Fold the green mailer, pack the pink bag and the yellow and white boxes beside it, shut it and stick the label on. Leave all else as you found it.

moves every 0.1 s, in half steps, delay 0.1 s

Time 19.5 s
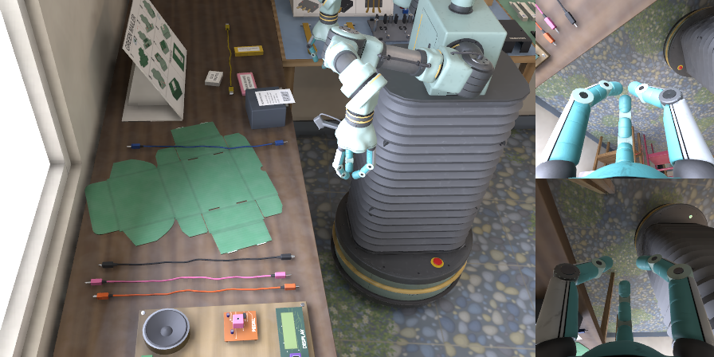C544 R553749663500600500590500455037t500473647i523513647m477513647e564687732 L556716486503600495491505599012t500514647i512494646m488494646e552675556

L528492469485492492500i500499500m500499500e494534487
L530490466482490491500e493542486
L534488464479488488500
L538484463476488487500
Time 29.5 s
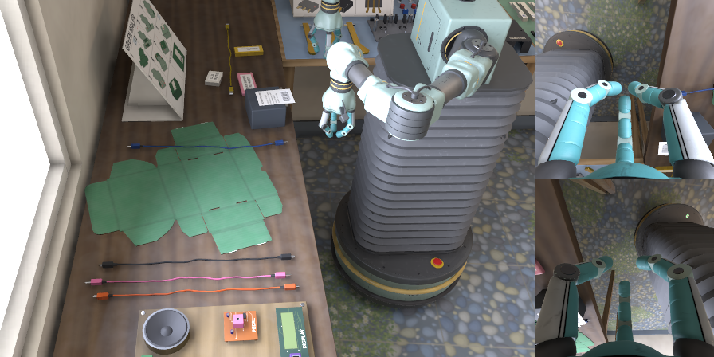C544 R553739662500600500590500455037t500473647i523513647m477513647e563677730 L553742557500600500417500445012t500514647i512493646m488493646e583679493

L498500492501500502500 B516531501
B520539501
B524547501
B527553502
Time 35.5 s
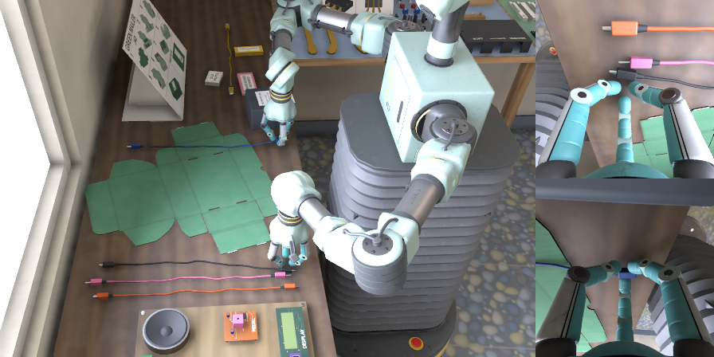C544 R514762574500600500596500473012t500487646i511505644m486509646e523690643 L520763461500600500418500442013t500514647i513493647m487492646e557690403

R472424497m511491494 L503434512
R479444499i495500498m510491494e496456491 L502452508
L502474504
R497488499
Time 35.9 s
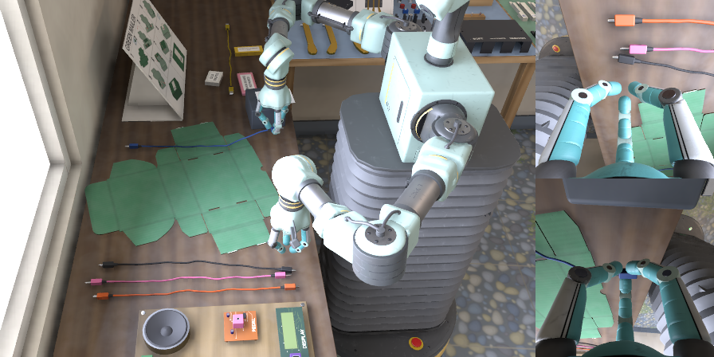C544 R510751574500600500596500473011t500488645i511505644m486509646e523683643 L520754463500600500418500442013t500514647i512493647m487492646e556685403

Ri494501498m510490494 L503496501
hold
hold
hold
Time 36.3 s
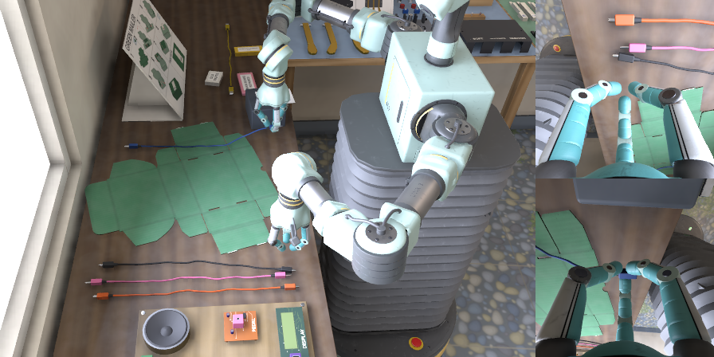C544 R509750574500600500596500473011t500488645i510505644m486509646e523683642 L520753463500600500418500442013t500514647i512493647m487492646e556685403

hold
R474496501i495502499m510489494 L489470505t500504500i504498500m497498500
R446494499 L475444512501498497500t500512500i511494500m489494500
R424494498 L444444526505494496500t500520500i518490500m483490500
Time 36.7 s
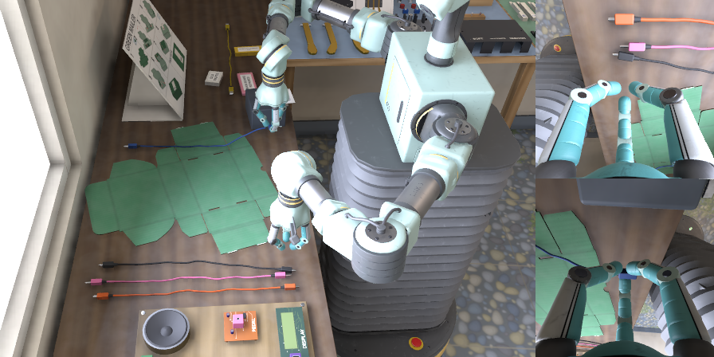C544 R506750574500600500596500473011t500488645i510506645m485508647e523682642 L518750463500600500419500442021t500519647i515491647m484491646e555683404

R419490500 L418464538507492492500t500524500i522487500m478488500
R419476507500496500500 L400484547508492489500t500526500i524486500m476487500
R421458515501490502500 L393492550508492489500t500524500i522487500m478487500
R429436527501482502500 L394494552508490489500m485491500
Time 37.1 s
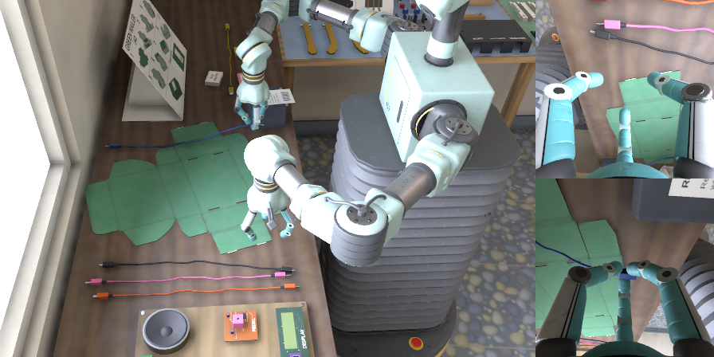C544 R492747575500600500597500475011t500488645i509506645m485508647e520680638 L503745470506600505422508438082t500550647i542476647m458476647e544681413

R435418539499478503500 L394494552509490491500
R439412553498474501500t499506497i497501499m512490493 L394494552509490491500
R439416568500470500500 L399494547507492492500
R438426584500468500500 L428496534506494495500
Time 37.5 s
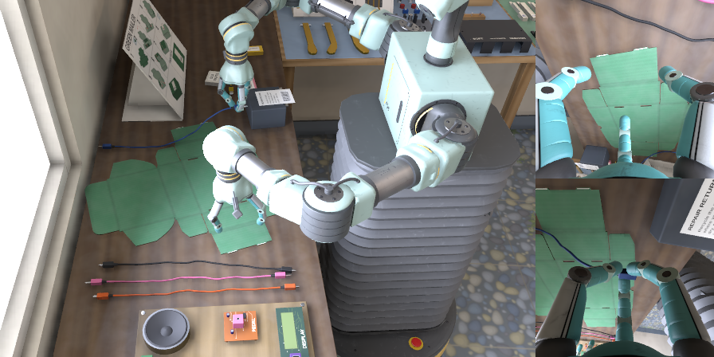C544 R480734583500600500599500489011t500488645i509506645m485508647e523671640 L485745479512599510426516435099t500558647i549471647m450471647e531681427

R439436597501466502500
R441448605501466502500t499504499i501502501m509493495
R445458609501464502500t499504499
R445474614501464502500t499504498i500502500m510492494
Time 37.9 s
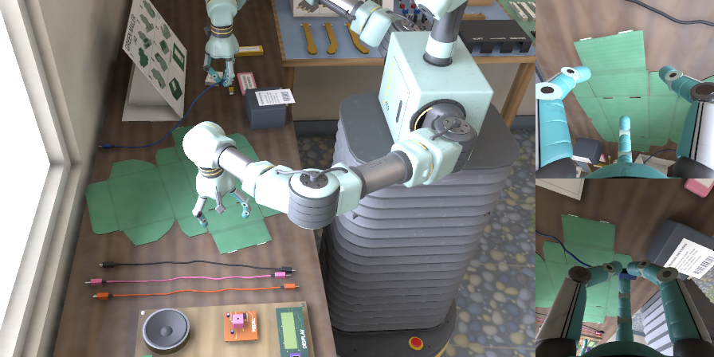C544 R470725600500600500600500509012t500487646i511506645m485509647e527665643 L480745482513598512427518434099t500558647i550471647m450471647e528682431

R449492617501466502500t499504498m511491493
R456514618500470500500
R469534609502474499500t499504498m510492494
R492558583
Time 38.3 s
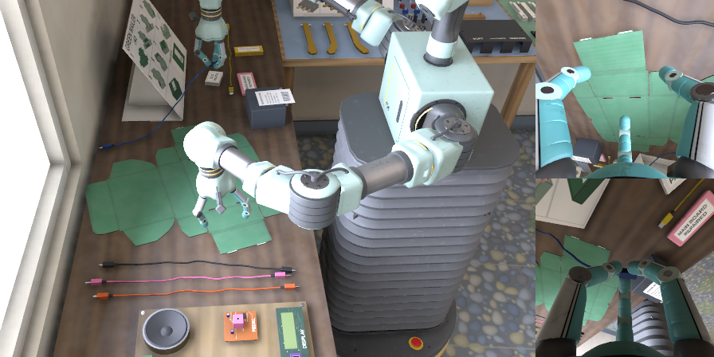C544 R462726620500600499596500527012t500487646i511506645m486508646e528666645 L480745482513598512427517434099t500558647i550471647m450471647e528682431

R516578554501494502500
R533592529501502502500
R542596514501508502500
R544594504501510502500
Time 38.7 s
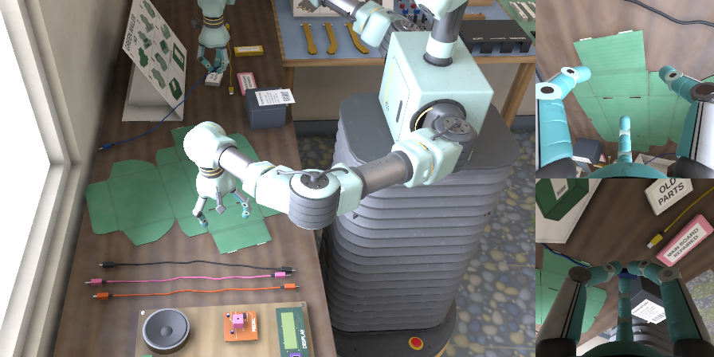C544 R465740627500600500596500528012t500487646i511506645m486509646e532674652 L480745482513598512427517434099t500558647i550471647m450471647e528682431

R541590498500512500500
R539586493500514500500 L502498499
R537580489500514500500
R531566490500512500500
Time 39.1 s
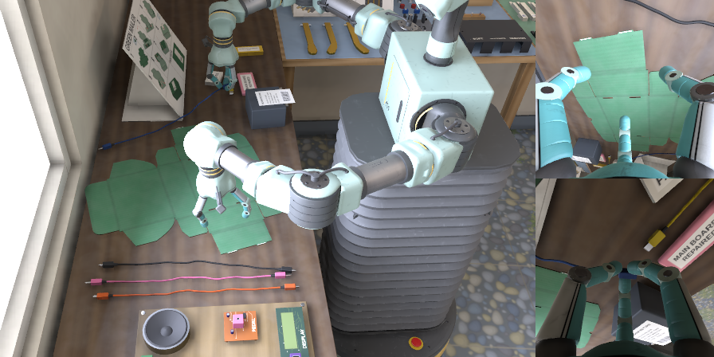C544 R472756627500600500598500521012t500487646i511506645m486509646e535682656 L480745482513598512427517434099t500558647i550471647m450471647e528682431

R521550493
R513538494
R507530497
R505520497
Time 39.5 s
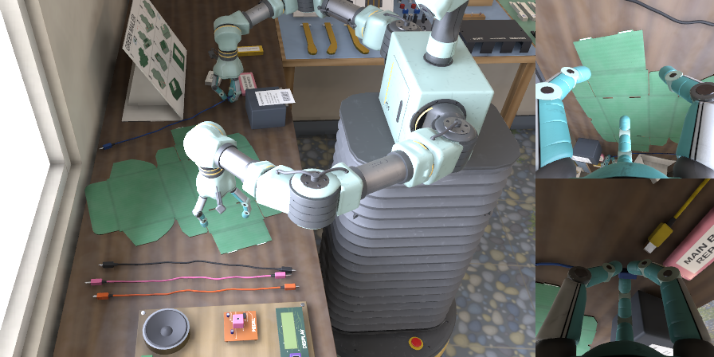C544 R474764626500600500598500518012t500487646i511506645m486509646e535686656 L480745482513598512427517434099t500558647i550471647m450471647e528682431

hold
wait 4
R503496496
L503498496
hold
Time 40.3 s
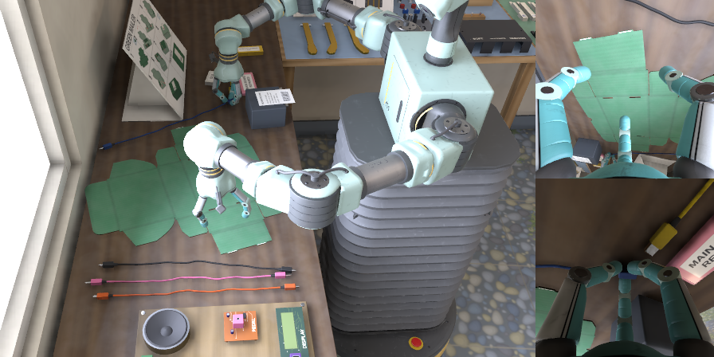C544 R474766626500600500598500518012t500487646i511506645m486509646e535687656 L480745482513598512427517434099t500558647i550471647m450471647e528682431

hold
hold
hold
Rt500502499i499501500m505496498
Rt500499500i499500500m501500500
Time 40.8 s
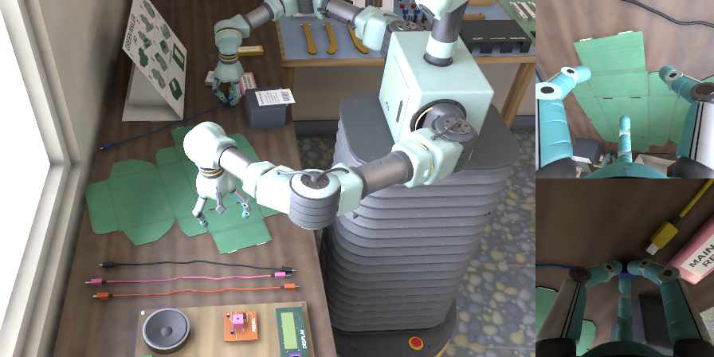C544 R474766625500600500598500518012t500487646i511506645m486509646e535687656 L480745481513598512427517434099t500558647i550471647m450471647e528682431

Rt500498500i501501500m499501500
Rt500497500i503502500m498501499
Rt500496500i504503500m497501499
Rt500492500i507505501m493503500
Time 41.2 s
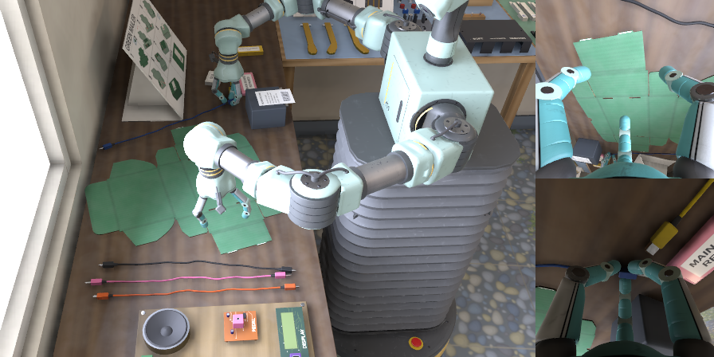C544 R474766625500600500598500518018t500484646i514508645m484510646e535687656 L480745481513598512427517434099t500558647i550471647m450471647e528682431

Rt500492500i506504501m495502500
Ri505503501
hold
hold
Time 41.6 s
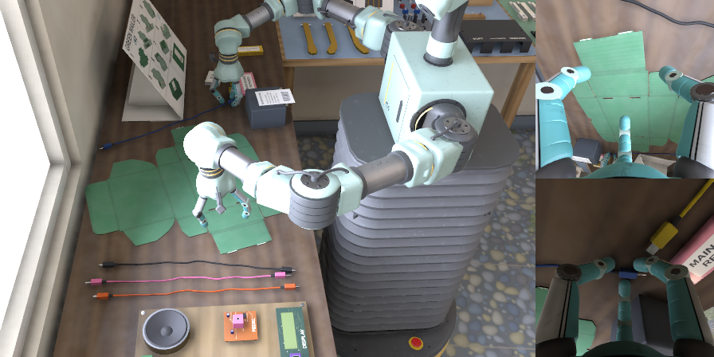C544 R474766625500600500598500518032t500476646i520512646m479512646e535687656 L480745481513598512427517434099t500558647i550471647m450471647e528682431

R502484499i501501500
R502462499
R502430499
R503398496
R504398498
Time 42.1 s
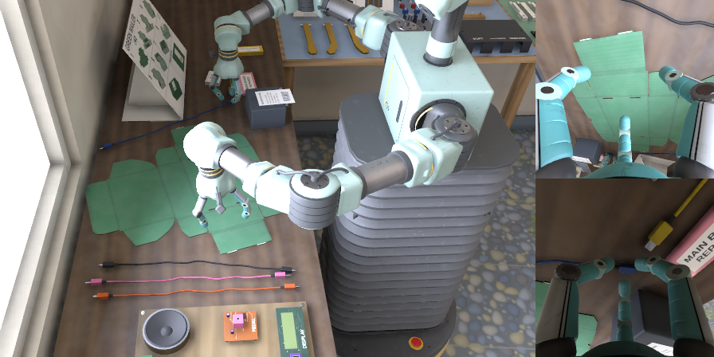C544 R474759626500600500598500518033t500476646i521512646m479512646e536683657 L480745481513598512427517434099t500558647i550471647m450471647e528682431

R504430498
hold
hold
hold
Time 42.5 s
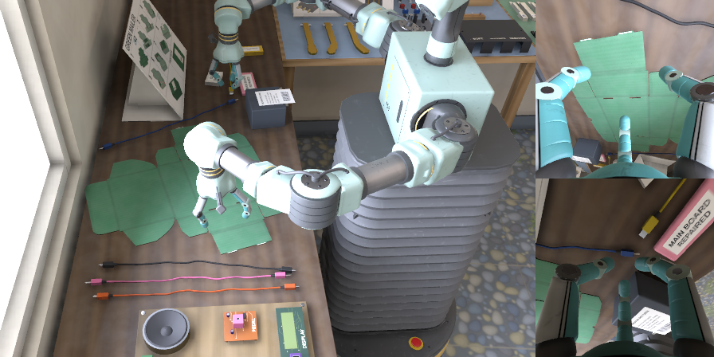C544 R474748625500600500598500518033t500476646i521512646m479512646e537679657 L480745481513598512427517434099t500558647i550471647m450471647e528682431

hold
R495480452501502497500t500495500i505502500m496503500
R486464405500506496500t500486500i512507500m488507500
R478452367501508493500t500479500i519510500m482511500e425468416
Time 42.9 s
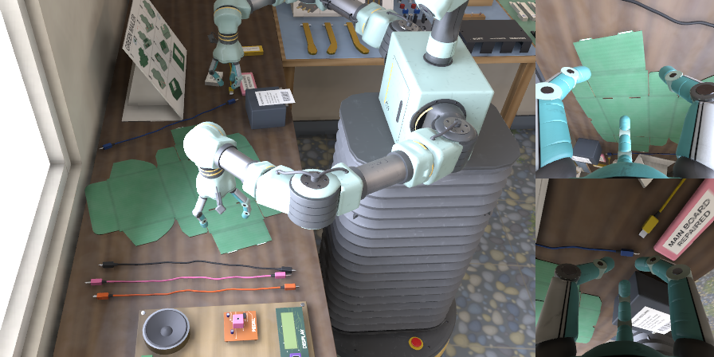C544 R474747622501600500598499517038t500473646i523513646m477514646e534678654 L480745482513599512427517434099t500558647i550471647m450471647e528682431

R473452358501510493500t500475500i522513500m478513500
R463464359501510493500t500474500i524514500m476513500
R451480362500510491500t500474500i524514500m476514500
R436500369500510491500t500474500i522512500m479512500
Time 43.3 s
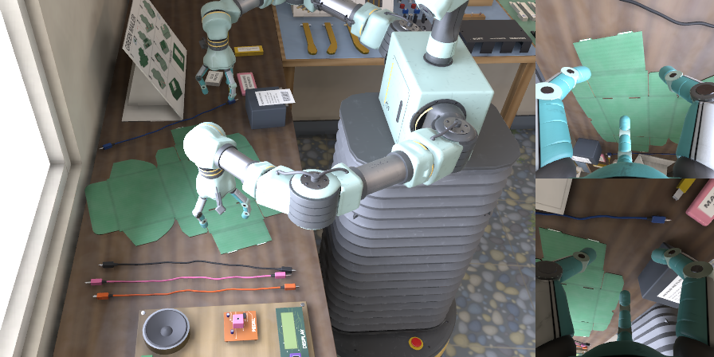C544 R468740599505600500599495512099t500442647i549529647m451528647e521673637 L480745481513598512427517434099t500558647i550471647m450471647e528682431

R425514376500510491500t500481500i518510500m482510500
R425520392501510493500t500490500i511506499
R431520404500508496500t500496500
R443516421501506497500
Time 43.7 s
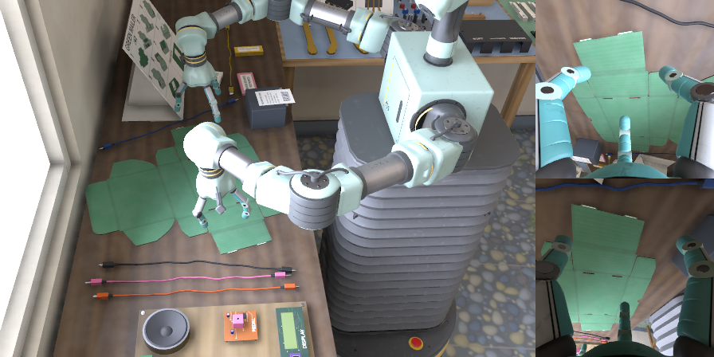C544 R455743578511599500599489506142t500419647i570541647m429541647e509676611 L480745481513598512427517434099t500558647i550471647m450471647e528682431

R465510448
R485502476500502500500
R498498496
hold
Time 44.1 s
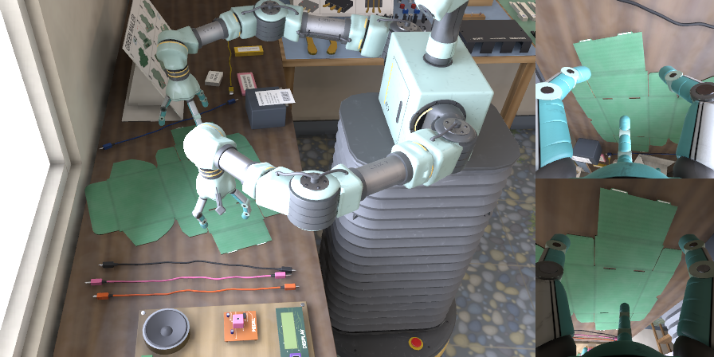C544 R449745570513599500599487504142t500417647i571541646m429541647e506679599 L480745481513598512427517434099t500558647i550471647m450471647e528682431

R504498503
hold
hold
hold
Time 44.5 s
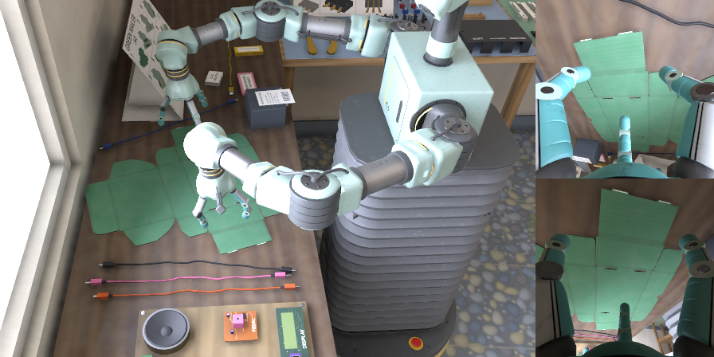C544 R449745570512599500599488504142t500417647i571541646m429541647e506679599 L480745481513598512427517434099t500558647i550471647m450471647e528682431

hold
hold
R507498506
hold
hold
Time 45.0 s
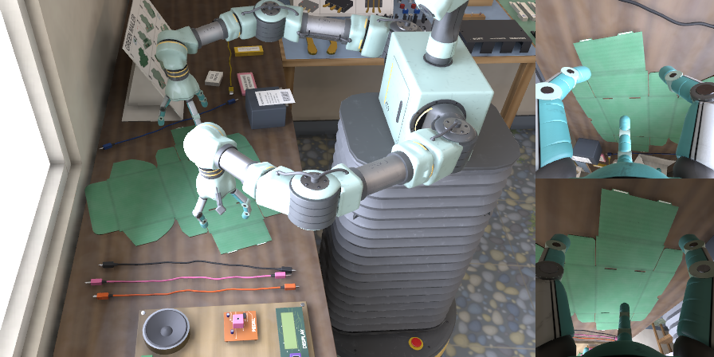C544 R449745570512599500599488504142t500417647i571541646m429541647e506679599 L480745481513598512427517434099t500558647i550471647m450471647e528682431

hold
R506504499 L503502501
R509536500 L505532502
R513574499 L506566504
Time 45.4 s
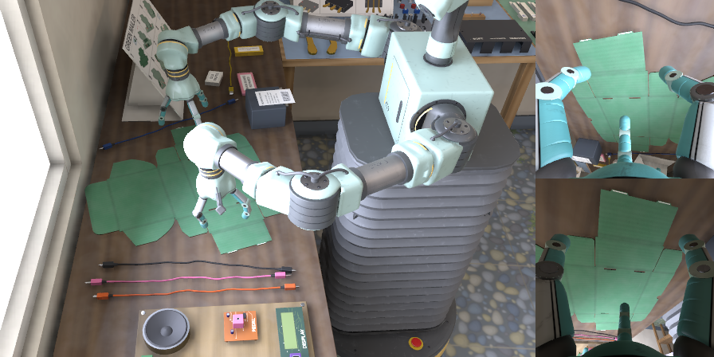C544 R449746570512599500599488504142t500417647i571541646m429541647e506680600 L480746481513598512427517434099t500558647i550471647m450471647e528682431

R513594500 L508590503
R513590499 L508590503
R514566498 L508570503
R518542496 L508546503
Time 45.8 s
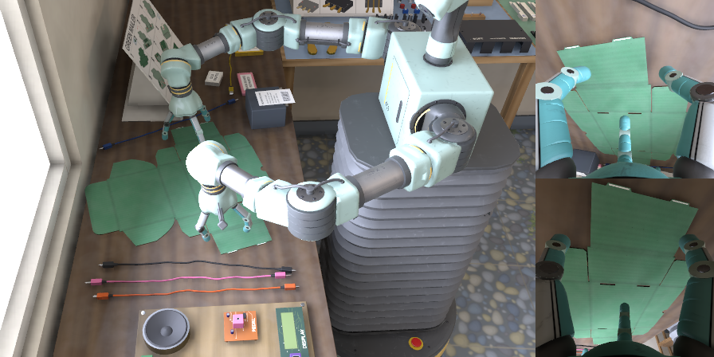C544 R451761570513599500599487504142t500418647i571541646m429541647e506689601 L481761481513598512427518434099t500558647i550471647m450471647e528691431

R524518495 L516522506
R530506493500502500500 L521508508
R534500488500504500500t500501500 L522502499500504500500
R540500481500508500500 L513502485499508498500t500499500
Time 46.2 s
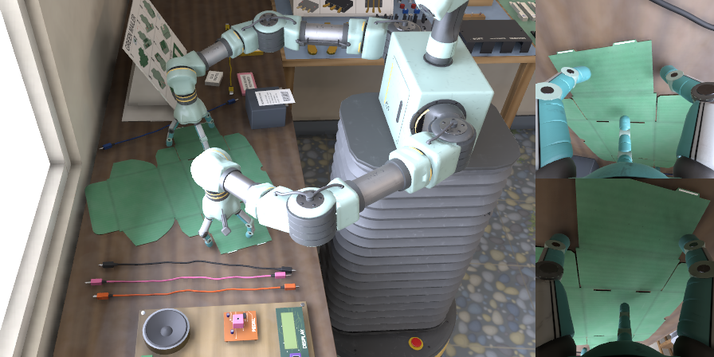C544 R454764568512599500599488503142t500417646i571541646m429541647e507690604 L483764482512599512426517434100t500559647i550471647m450471647e529693430

R543500480500512500500 L504502471499512498500
R546498476500516500500 L500502462499516498500t500499500
R551498476499518498500t500503501 L498502459501518497500
R554498475499518498500 L497500460501518497500t500502500
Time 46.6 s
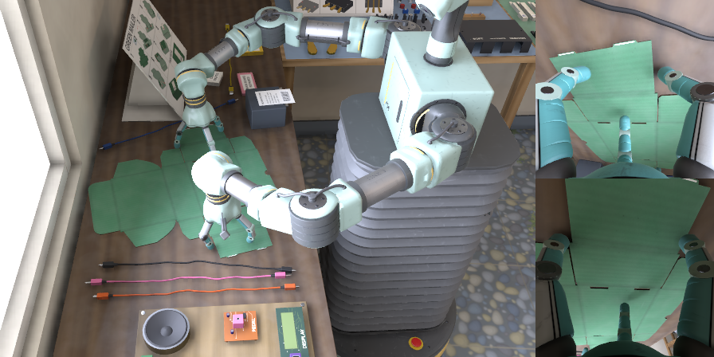C544 R461764565511599499599489495142t500417646i571541646m429541647e508689610 L483764477513599510421516441098t500555647i550471647m450471647e530692428

R556498478499520498500 L496500462501518497500
R555498481500520500500 L496500467500518500500t500504500
R552498484499518498500 L494500472500520500500
R550498488499518498500 L492500477500518500500t500505500
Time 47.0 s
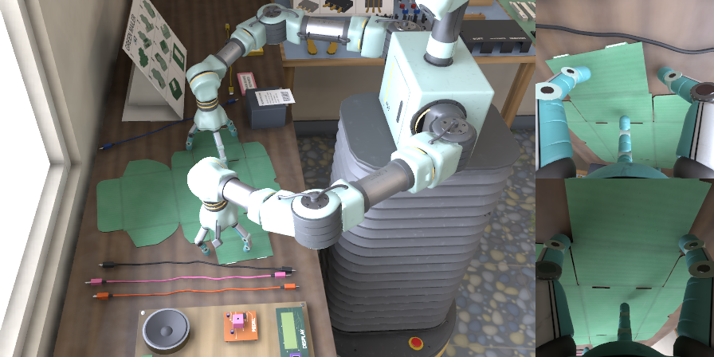C544 R470764561511599498598489483142t500418646i571541646m429541647e509689614 L482764472514599509415516450098t500556646i550471647m450471647e531691427

R543498493499516498500t500502501 L493500486501516497500
R536498496500514500500 L494500492499514498500t500505500
R524498500
hold
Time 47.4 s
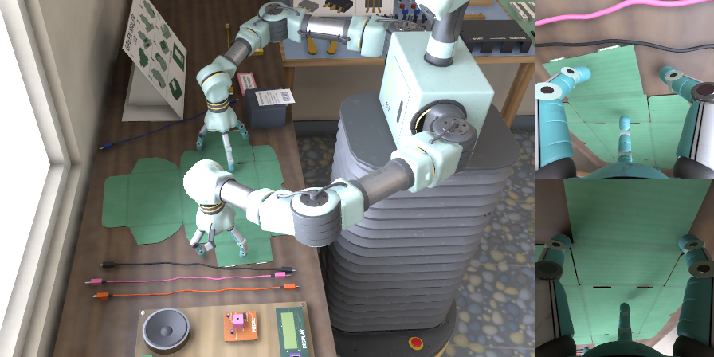C544 R476764560511599497596489475142t500418647i571541646m429541647e510690618 L480764470515599507411517457099t500558646i550471647m450471647e530690428

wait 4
R500500500
Rt500501500
hold
R500500500
hold
hold
Rt500499500
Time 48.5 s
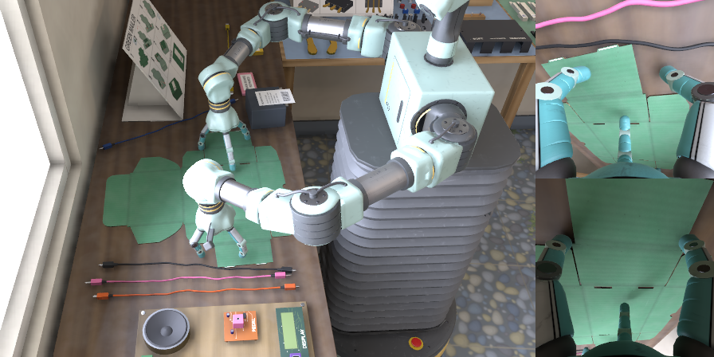C544 R476764560511599497596489475142t500419647i571541646m429541647e510690618 L480764470515599507411516458100t500558646i550471647m450471647e530690428

B499500500
B491500500
B478499500
B468499500
Lt500497501 B470499500
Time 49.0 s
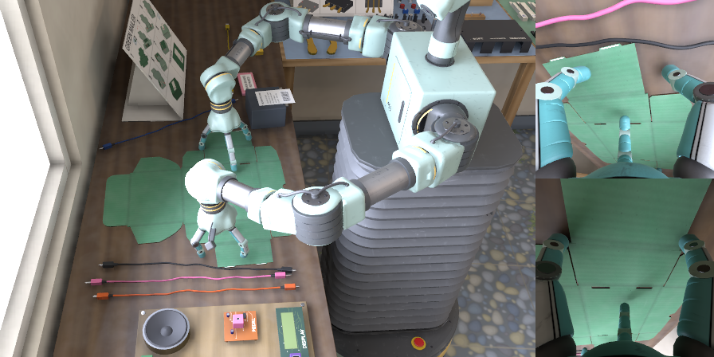C544 R481765560510599497596489475142t500414645i571541646m429541647e518690619 L484764470514599507411516458104t500564646i550471647m450471647e538690429

Rt500504502 Lt500495501 B482500500
Rt500502501 Lt500496501
R486510498500500496500 Lt500497500
Rt500499499 L490508498501500497500 B501500500
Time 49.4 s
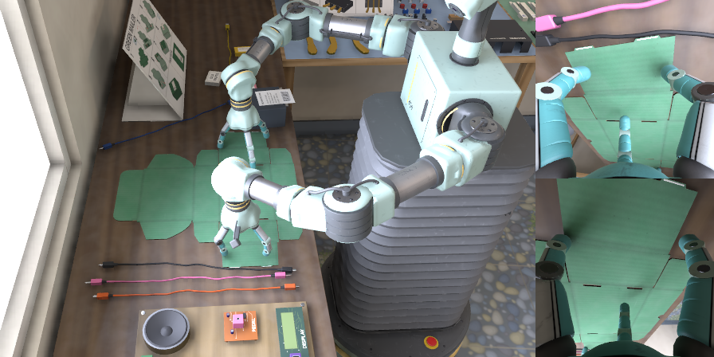C544 R490764561510599497596489475142t500419647i571541646m429541647e522690618 L493763471514599507411516457098t500556647i550471647m450471647e542690430

L503506501t500505500 B498499500
Lt500508501 B496499500
Lt500508501 B495500500
Lt500505500 B494500500
